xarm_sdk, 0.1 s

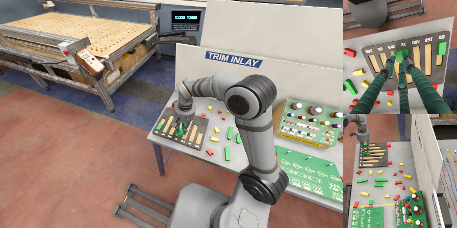R 406 280 59, -1 0 -100, -51 86 1, 27. Base. Camera 12 196 679, 60 23 -77, 35 -94 0
arm.set_servo_cartesian([405.5, 279.9, 58.6, 179.4, -0.5, -149.5])
arm.set_gripper_position(178)
base.move(0.0, 0.0, 0.0)

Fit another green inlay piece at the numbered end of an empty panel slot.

arm.set_servo_cartesian([410.8, 331.3, 58.6, 179.5, 0.0, -150.1])
arm.set_gripper_position(159)
base.move(0.0, -0.2, 0.0)
